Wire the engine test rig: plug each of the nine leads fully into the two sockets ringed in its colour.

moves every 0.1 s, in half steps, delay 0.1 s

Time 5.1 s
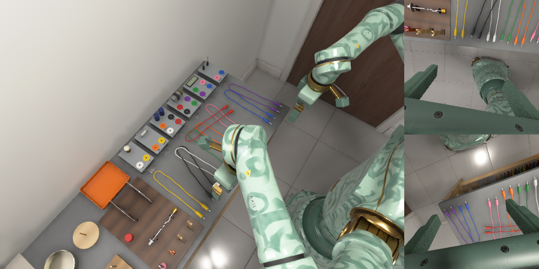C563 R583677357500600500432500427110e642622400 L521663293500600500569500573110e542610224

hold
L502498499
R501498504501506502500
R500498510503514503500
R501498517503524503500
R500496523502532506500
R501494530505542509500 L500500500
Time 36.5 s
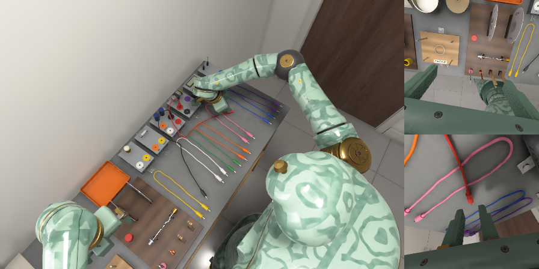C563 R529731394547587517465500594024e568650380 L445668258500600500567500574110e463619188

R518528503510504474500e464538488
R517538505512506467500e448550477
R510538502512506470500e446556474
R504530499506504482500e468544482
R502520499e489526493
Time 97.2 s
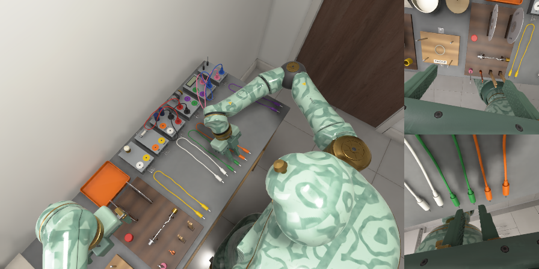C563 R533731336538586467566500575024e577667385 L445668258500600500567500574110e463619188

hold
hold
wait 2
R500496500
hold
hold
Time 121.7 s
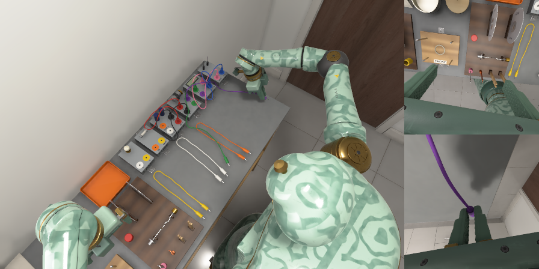C563 R566728407541590485535499594010e608657388 L445668258500600500567500574110e463619188

R424450492517520540500
R417456490520518541500
R413462491521518539500
R410468490523518538500
R410474490526520538500
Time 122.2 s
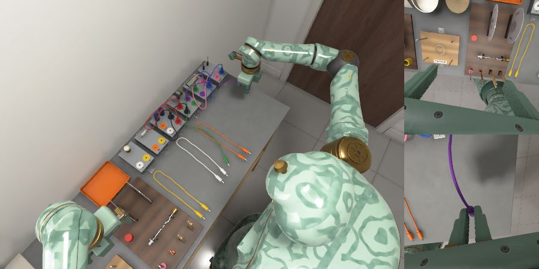C563 R545715404502600499552500586010e614657387 L445668258500600500567500574110e463619188

R413482493527520537500
R414490495529518536500
R421500497530518535500
R428508499530518535500
R440518502532518533500
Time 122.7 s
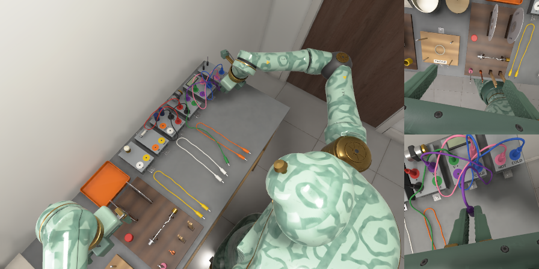C563 R521710403471592527567499574010e610660388 L445668258500600500567500574110e463619188

R451526506533518532500
R467530506528514526500
R481526505522510518500
R493516503513506510500
hold
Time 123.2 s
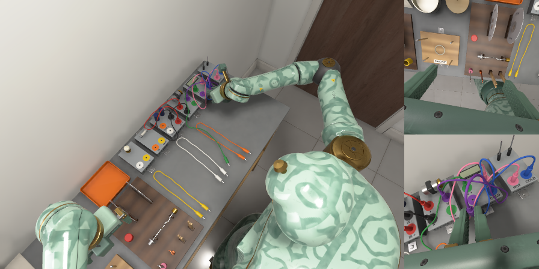C563 R509716404456572553577500564010e605667388 L445668258500600500567500574110e463619188

hold
hold
R501478502e500482500
R497458505
R484464518
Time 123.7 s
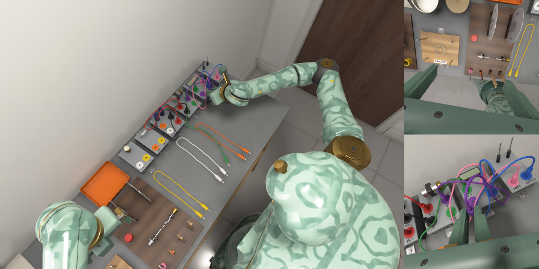C563 R509715405455570555578500563010e605667388 L445668258500600500567500574110e463619188

R472486533
R469502538
R475516533
R485532520
R495546507
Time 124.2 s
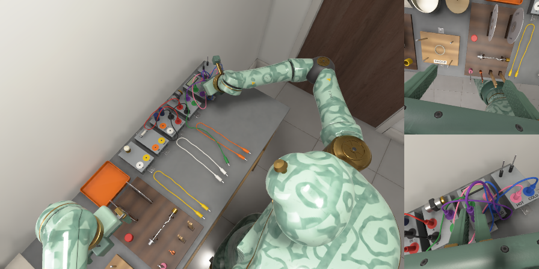C563 R502713412455571555578500563010e599666388 L445668258500600500567500574110e463619188

R500552500
R500550500
R502538499
R502526499
R503518500
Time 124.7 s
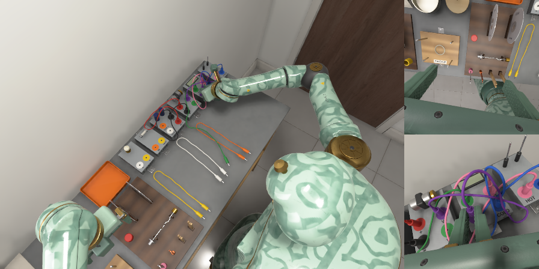C563 R501726413455570555578500563010e598673388 L445668258500600500567500574110e463619188

R502514499
R502512499
R502514499
R502510499
hold
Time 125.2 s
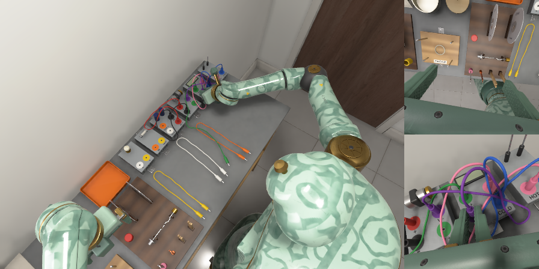C563 R501729413455570555578500563010e598675388 L445668257500600500567500574110e463619188

hold
R502510499e494492502
R502516499e491492502
R502524499e490494500
R502532499497500497500e487494500
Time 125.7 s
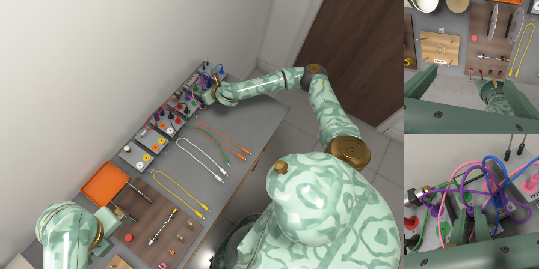C563 R501730413454569556578500563010e597674388 L445668257500600500567500574110e463619188

hold
hold
R503512500
R502500499
R502498499
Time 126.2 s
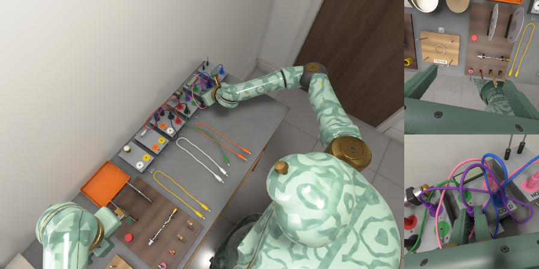C563 R501731413454569556578500563010e596672388 L445668257500600500567500574110e463619188

hold
hold
hold
R502498499500500500510
hold
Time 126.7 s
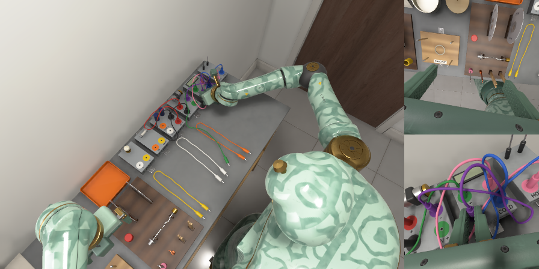C563 R501731413455570555578500563010e596671388 L445668258500600500567500574110e463619188

hold
hold
R502496499
R508482488
R518466478497500497503
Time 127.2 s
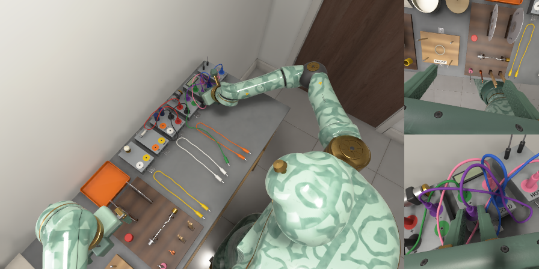C563 R502730413455570555578500563020e596671388 L445668258500600500567500574110e463619188

R524456466487504490500
R526452456475506482500
R527456435467508475500
R532462415463508473500e480454498
R534474401462508472500e476458496
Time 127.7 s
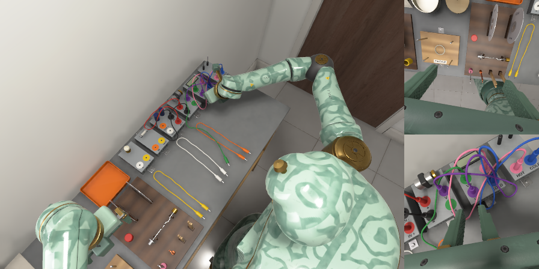C563 R509719400469585542580500559023e598663388 L445668258500600500567500574110e463619188

R532486392461508470500
R530498384459508471500
R530508381459508474500
R530518381459510474500
R528524385459510474500
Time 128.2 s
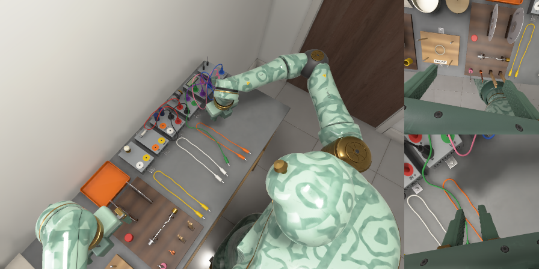C563 R517718370494599509585500553023e591657388 L445668258500600500567500574110e463619188

R525530390459508474500
R522536400457508475500
R519538415456510477500
R516538431457510478500
R514532453465508482500
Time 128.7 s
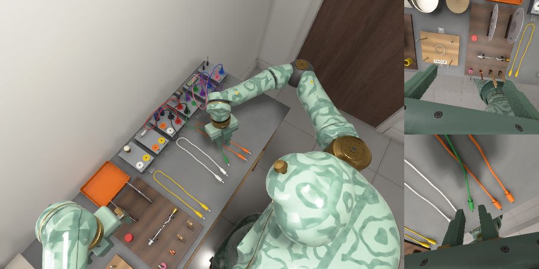C563 R523727344516594470589500546023e583667387 L445668258500600500567500574110e463619188

R509524472474504487500
R506512488485502494500
R502504496
R500500500
hold
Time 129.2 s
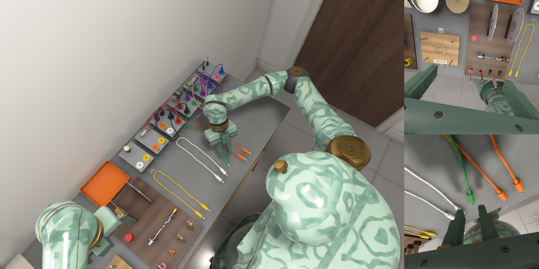C563 R525731339522586455590500543023e582674386 L445668258500600500567500574110e463619188

R502502499499500498500
R505514493488502494500
R508526488476506489500
R510534490470506485500
R506536495472504487500
R503530497482504494500
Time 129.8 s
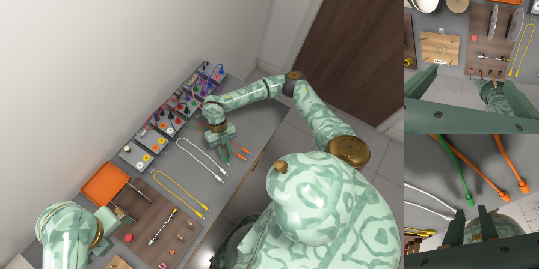C563 R526736337526577441591499540023e581680384 L445668258500600500567500574110e463619188

R500522497
R502510499500500500500
hold
R500504500502500499476
hold
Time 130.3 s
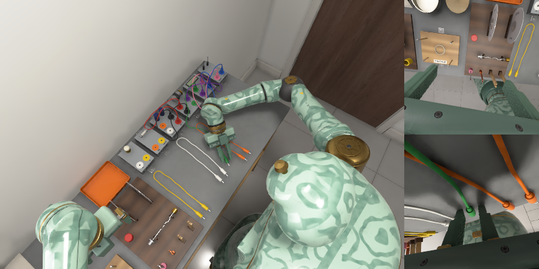C563 R526741337528571435592500539023e581684383 L445668257500600500567500574110e463619188

hold
hold
hold
hold
R501488502512494506500
R499468506523486510500
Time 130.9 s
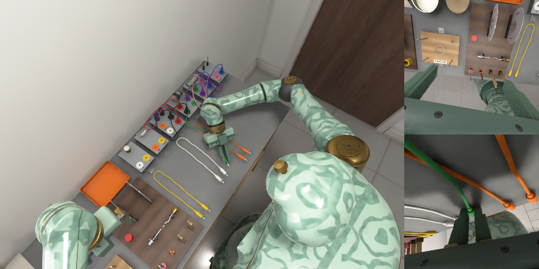C563 R526741337528571435592500539011e580684383 L445668257500600500567500574110e463619188

R493448516531482516500
R487440528536478520500
R484438544539478523500
R483440555537478524500
R481446566536476525500
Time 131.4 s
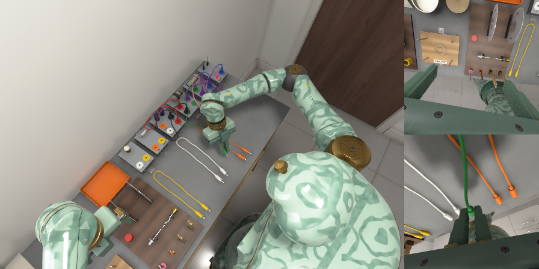C563 R523728343523590463584500554011e579669386 L445668258500600500567500574110e463619188

R478450574535476528500
R476454581534478529500
R475458584532478531500
R475466587531476532500
R475474587532476533500
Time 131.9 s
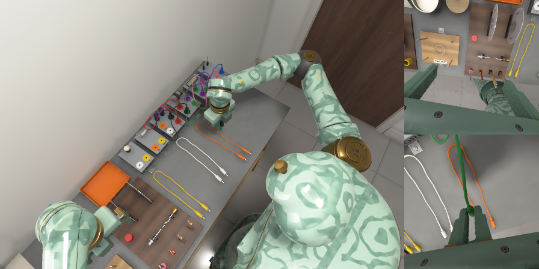C563 R517715364502600498570500571011e586656387 L445668258500600500567500574110e463619188

R474482583530478535500
R474490580527478537500
R475500574524478537500
R474508567524476540500
R474518557523476541500
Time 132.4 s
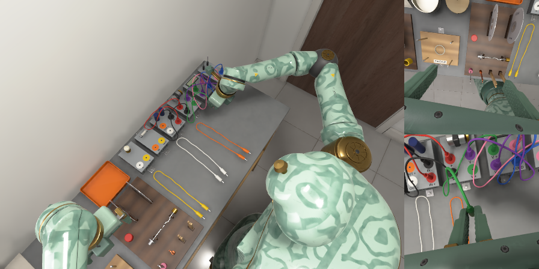C563 R510711387468592521553499585011e600658388 L445668258500600500567500574110e463619188

R478526543520478541500
R483528527515482534500
R487526513510486525500
R494516505504492515500
hold
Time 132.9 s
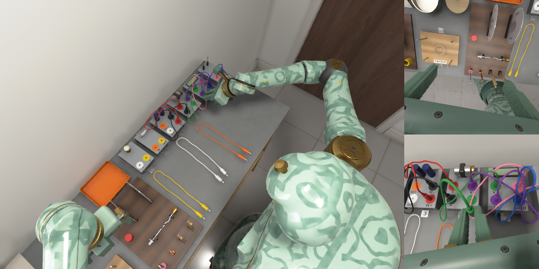C563 R504716397436572526537499593011e612668387 L445668258500600500567500574110e463619188

hold
hold
hold
R475500504e473494504
R450500512
R446508513
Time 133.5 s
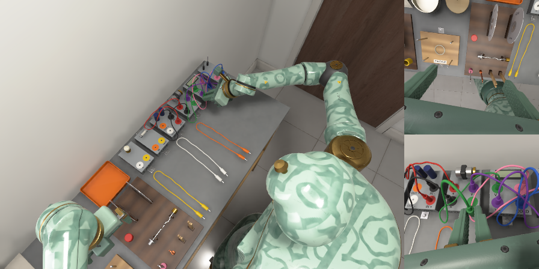C563 R502717398434571525535500594011e610669388 L445668258500600500567500574110e463619188

R456518509
R475530507
R490538503
R498536501
R503528500
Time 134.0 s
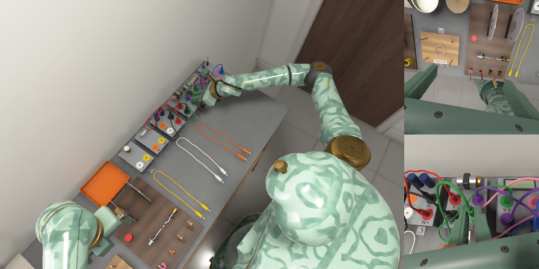C563 R492724400434571525535500593011e600672388 L445668258500600500567500574110e463619188

R508516504
R512504508
R514498512
R514498512
R511498507
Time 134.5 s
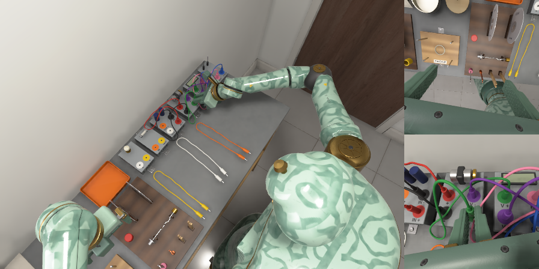C563 R494728402434571525536500593011e602674388 L445668258500600500567500574110e463619188

R503498500
R491498492
R484496487
R488502489
R496510495
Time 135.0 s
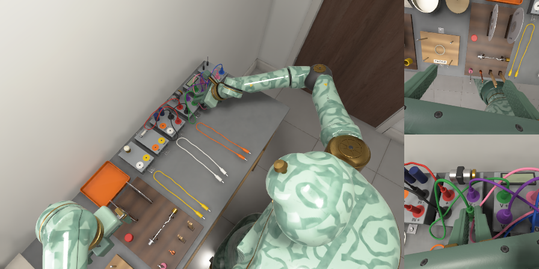C563 R493727402434571525536500593011e601674388 L445668258500600500567500574110e463619188

R502518499
R502526499e494504499
R502532499e492506499
R502532499e493512498
R502534499498500494500
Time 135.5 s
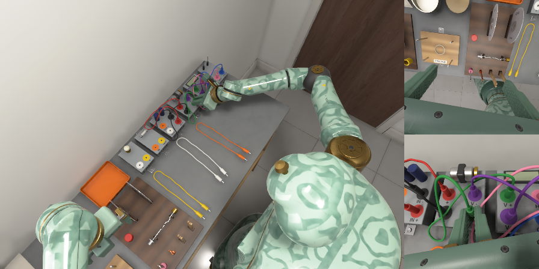C563 R493730401433569526536500593011e600675388 L445667257500600500567500574110e463619188

R502530499
R502510499
R502500499
R502496499
hold
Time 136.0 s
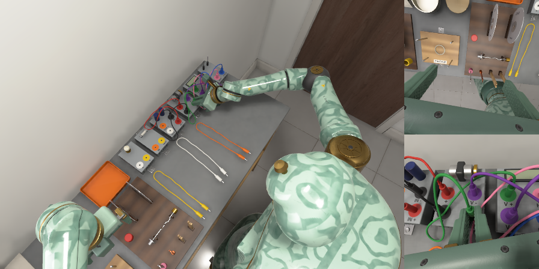C563 R493731401434571525535500594011e600675388 L445668258500600500567500574110e463619188

hold
hold
R500496497500500500510
R500496497500500500509
R502498499
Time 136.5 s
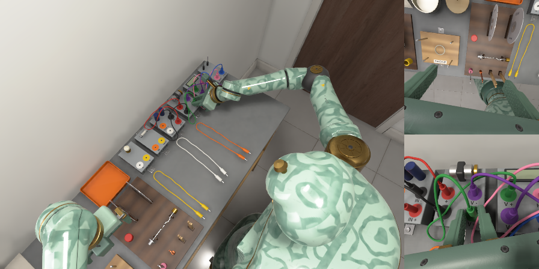C563 R493731401434571525536500593021e600675388 L445668258500600500567500574110e463619188

hold
R504498499
R513482494
R525466490499500498504
R535456482494504487500
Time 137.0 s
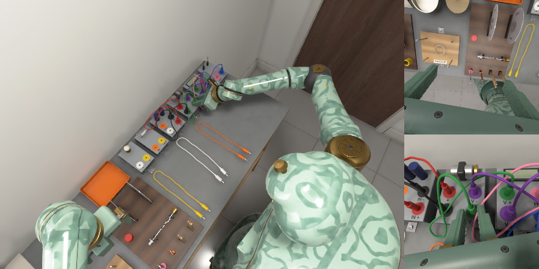C563 R495728400435571525536500593020e601674388 L445668258500600500567500574110e463619188

R541452472487506472500
R550454454484508461500
R558462435482508458500
R563476421481510457500e479448499
R565486412479510455500
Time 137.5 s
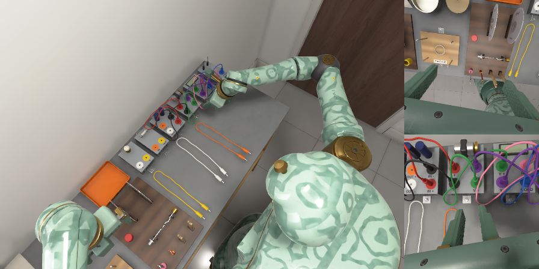C563 R508717388459590518541500591024e603663388 L445668258500600500567500574110e463619188

R567498405478510456500
R566508401478508456500
R563516400478508456500
R562524401476510458500
R559532407476510458500
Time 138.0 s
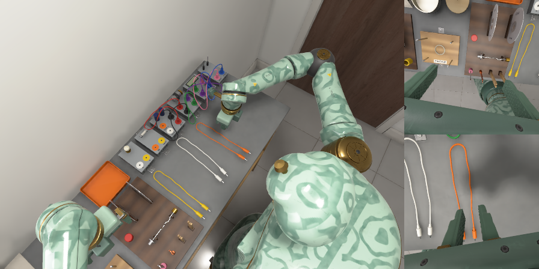C563 R525719363498600501549500587024e595656388 L445668258500600500567500574110e463619188

R552536415475508456500
R545536428473508457500
R538538442474510462500
R528532462478508469500
R518524478484506477500
